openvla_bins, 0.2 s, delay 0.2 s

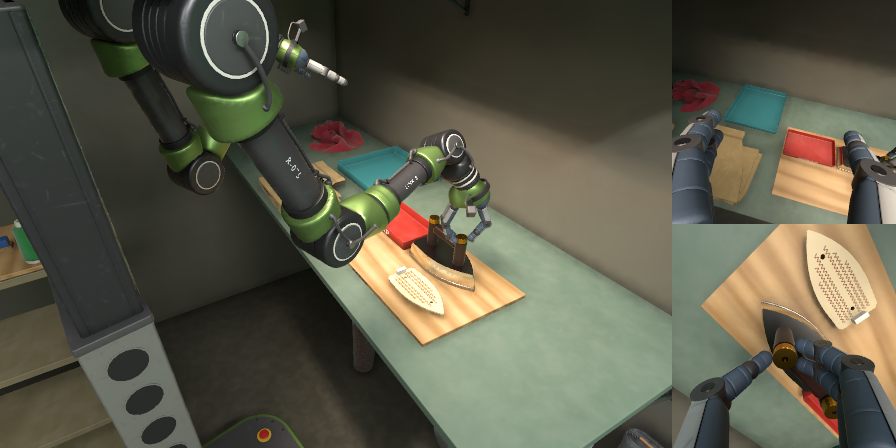R 305 28 1035, 3 83 55, -99 -3 10, 24, tips 0 -21 145, 12 20 147, -12 19 147. L -31 -383 1111, 67 19 71, 61 41 -68, 126, tips 0 75 145, 12 -74 147, -12 -74 147. Base. Camera 1646, -4 -84 -55

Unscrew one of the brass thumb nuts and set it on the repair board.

127 128 128 131 190 167 32 128 130 128 128 125 128 128 126 128 128 128 128 128 128 128 255 128 128 128 128 128 128 128 128 128 128 128 128
